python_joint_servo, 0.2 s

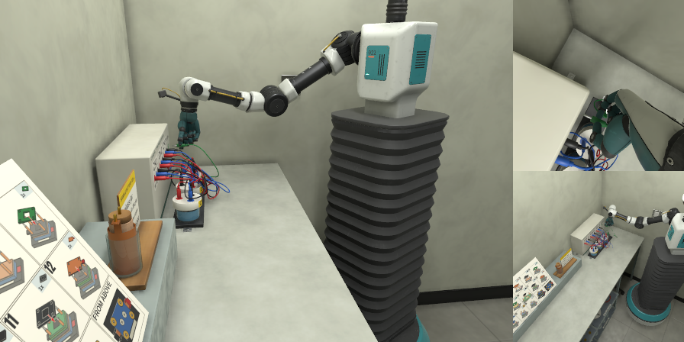R joints 45 25 59 20 -100 116, 579 -447 147, 47 47 -75, -43 -62 -66, 0, tips 19 35 106, 21 55 108, 6 45 63, -11 43 55, -23 42 51. Torso joints 452. Base. Camera 1144 777 512, -56 -76 -33, -80 60 0
arm.servo_j([0.794, 0.440, 1.030, 0.344, -1.743, 2.031])
arm.gripper.move(0.000)
arm.move_thumb(0.019, 0.035, 0.106)
arm.move_index(0.021, 0.055, 0.108)
arm.move_middle(0.006, 0.045, 0.063)
arm.move_ring(-0.011, 0.043, 0.055)
arm.move_little(-0.023, 0.042, 0.051)
torso.move(0.452)
base.move(0.000, 0.000, 0.000)

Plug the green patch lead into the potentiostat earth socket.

arm.servo_j([0.743, 0.449, 1.117, 0.367, -1.777, 2.060])
arm.move_thumb(0.021, 0.046, 0.101)
arm.move_index(0.021, 0.044, 0.100)
arm.move_little(-0.022, 0.042, 0.051)
